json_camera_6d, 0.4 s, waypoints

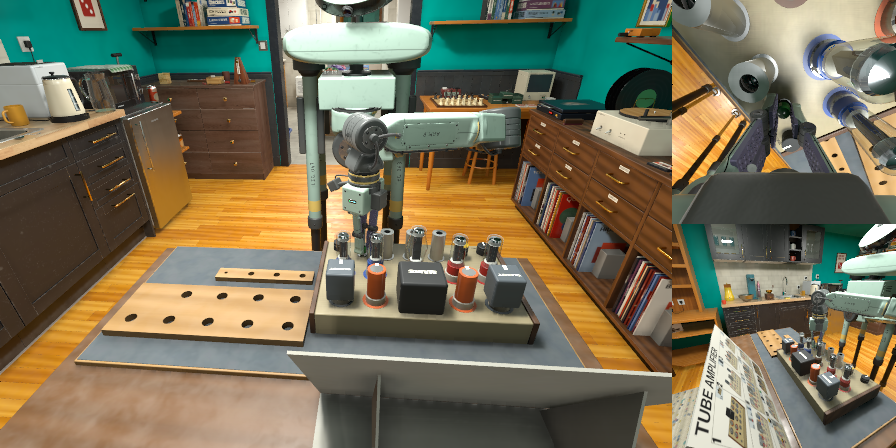R 59 44 787, 2 87 48, -58 40 -71, 15. Base. Camera 514, -2 -88 -48
{"arm": {"position": [0.059, 0.044, 0.787], "rotation": [0.817, 0.266, -0.512, -0.577, 0.404, -0.710], "gripper": 0.015}, "base": [0.000, 0.000, 0.000]}

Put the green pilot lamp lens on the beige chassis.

{"arm": {"position": [0.059, 0.049, 0.790], "rotation": [0.817, 0.266, -0.512, -0.576, 0.404, -0.710], "gripper": 0.000}, "base": [0.000, 0.000, 0.000]}
